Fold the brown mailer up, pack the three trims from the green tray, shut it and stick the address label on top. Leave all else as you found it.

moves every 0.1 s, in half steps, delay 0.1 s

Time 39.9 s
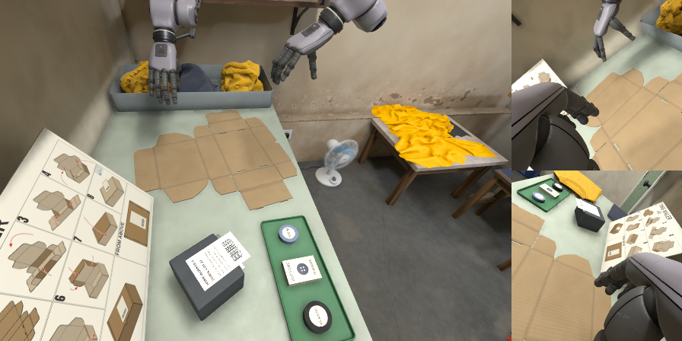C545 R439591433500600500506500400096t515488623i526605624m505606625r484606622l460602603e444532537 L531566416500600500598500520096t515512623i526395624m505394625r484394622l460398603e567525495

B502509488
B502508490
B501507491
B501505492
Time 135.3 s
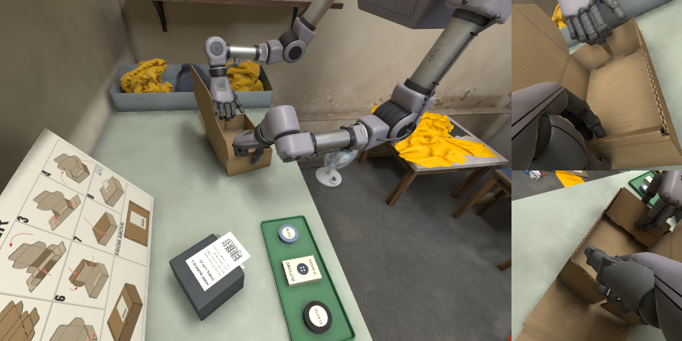C545 R478623458491597522536524410000t564595580i524580605m505584611r486578606l467569591e540573503 L502627395496600502575504434024t514466623i522432624m505423624r488458559l472461554e597581387

L505510499525498525500t505473489i499511497m500510498
L504516500517498518500t506473488i499511497m500510497
L502522501t506472488i499512496m500510497r500501498
L501526503t505472487m500512496r500500498
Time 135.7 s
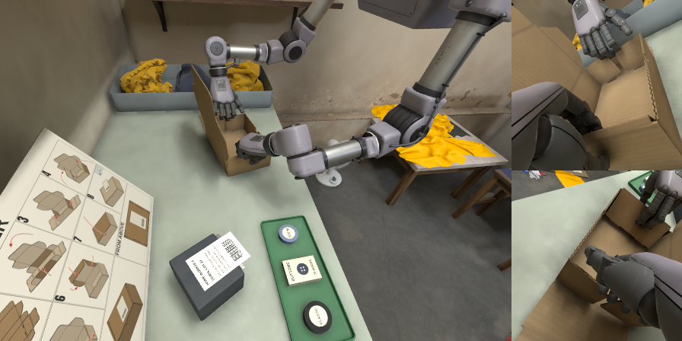C545 R478623458491597522536524410000t564595580i524581605m505584611r486578606l467569591e540573503 L503627394481597514573524436019t514463623i522433624m505425625r488457560l472461553e604581384

L501530503t505471487m500513496
L500534504t505470486i499512496l500499499
L500534504501496494500t505469485i499513496
Ri500500501 L500534504497496486500m500513495
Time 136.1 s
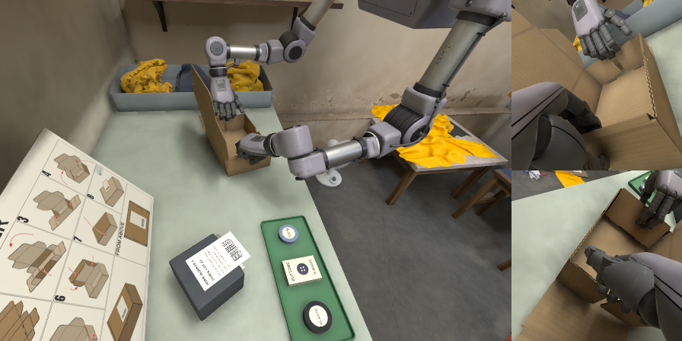C545 R478623458491597522536524410000t564595580i524581604m505584611r486578606l467569591e540573503 L502627394480597514572524436018t514463623i522434624m505426624r488456559l472460552e605581384

L499534506493498481500t506468484i499513496m500514495
L498534508490498478500t506467483i499513496
L498536508490496475500t506466482i499513496r500500498l500500499
L499536506489496472500
